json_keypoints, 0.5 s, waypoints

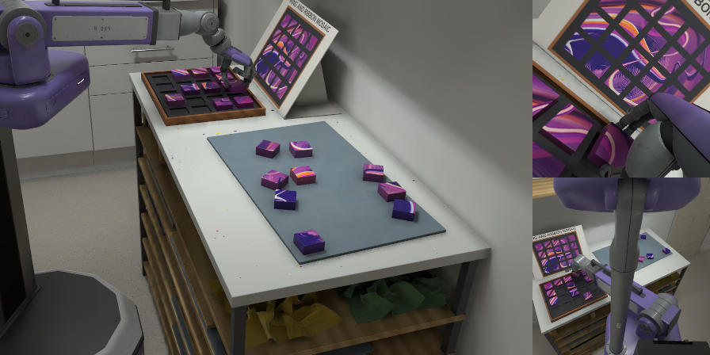R 494 469 63, 0 0 -100, 85 53 0, 44, tips 15 16 122, 24 75 123, 7 75 123, -8 29 64, -17 31 56. Base. Camera 916 -1380 827, -15 85 -50, 98 20 5
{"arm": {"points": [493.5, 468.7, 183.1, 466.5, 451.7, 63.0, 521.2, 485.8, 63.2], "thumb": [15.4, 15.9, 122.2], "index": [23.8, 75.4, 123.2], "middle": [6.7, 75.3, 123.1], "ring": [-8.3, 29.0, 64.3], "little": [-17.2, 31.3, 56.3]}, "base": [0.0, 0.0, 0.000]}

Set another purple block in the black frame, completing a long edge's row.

{"arm": {"points": [494.3, 468.0, 161.9, 473.6, 454.9, 41.9, 515.9, 481.2, 42.0], "thumb": [17.3, 40.2, 116.0], "index": [22.5, 62.4, 121.3], "middle": [5.6, 62.4, 119.9], "ring": [-8.7, 29.3, 63.2], "little": [-16.4, 31.0, 57.6]}, "base": [0.0, 0.2, 0.000]}
